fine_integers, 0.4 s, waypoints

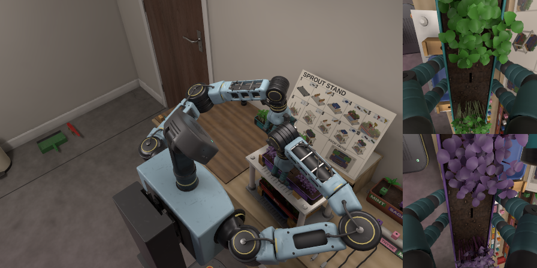R 382 -133 382, 26 -2 -97, 96 -9 26, 54, tips 18 -35 131, 19 35 131, -19 35 131, -19 -35 131. L 508 26 383, 14 -1 -99, 99 -10 14, 53, tips 19 34 131, 19 -35 131, -19 -35 131, -19 34 131. Base. Camera -210 -513 1254, 40 60 -70, 77 -63 -10
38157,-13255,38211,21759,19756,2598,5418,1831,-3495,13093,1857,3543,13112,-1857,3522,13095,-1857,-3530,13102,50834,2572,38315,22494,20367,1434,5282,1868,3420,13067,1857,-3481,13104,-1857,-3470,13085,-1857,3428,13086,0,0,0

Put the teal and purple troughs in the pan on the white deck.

38165,-13107,38278,21739,19746,2570,3957,1831,-1969,12817,1857,1177,12622,-1857,1158,12600,-1857,-1196,12608,50845,2715,38361,22479,20350,1406,3802,1868,1934,12815,1857,-1205,12622,-1857,-1077,12577,-1857,1207,12593,-574,-2854,-243
